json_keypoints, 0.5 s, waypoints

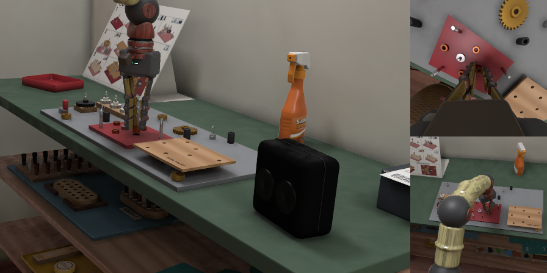R 599 38 58, -1 0 -100, 71 -70 0, 16. Base. Camera 68 -1362 435, 44 86 -26, 89 -44 7
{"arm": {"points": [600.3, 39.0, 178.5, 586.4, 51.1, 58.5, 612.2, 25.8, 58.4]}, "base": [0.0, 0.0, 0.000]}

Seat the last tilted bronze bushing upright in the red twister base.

{"arm": {"points": [600.2, 38.4, 167.3, 589.4, 47.9, 47.4, 609.4, 28.2, 47.3]}, "base": [-0.2, 0.2, 0.000]}
